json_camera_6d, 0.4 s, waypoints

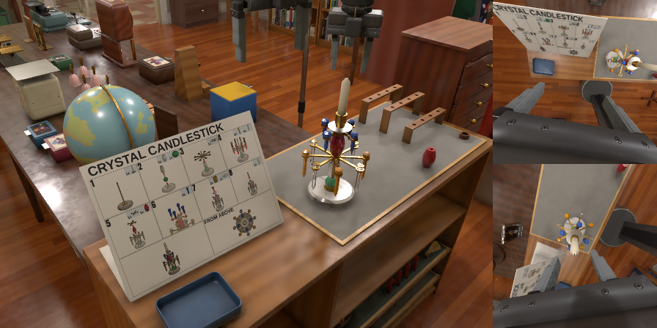R 235 -227 943, 0 83 56, 96 16 -24, 56. L 43 -202 716, 1 83 56, 87 -28 40, 110. Camera 728, -1 -83 -56
{"right": {"position": [0.235, -0.227, 0.943], "rotation": [0.285, -0.540, 0.792, 0.958, 0.156, -0.238], "gripper": 0.056}, "left": {"position": [0.043, -0.202, 0.716], "rotation": [-0.492, -0.490, 0.720, 0.871, -0.282, 0.403], "gripper": 0.110}}

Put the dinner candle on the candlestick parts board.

{"right": {"position": [0.232, -0.162, 0.985], "rotation": [0.285, -0.540, 0.792, 0.959, 0.157, -0.238], "gripper": 0.046}, "left": {"position": [0.043, -0.202, 0.716], "rotation": [-0.492, -0.490, 0.720, 0.871, -0.282, 0.403], "gripper": 0.110}}
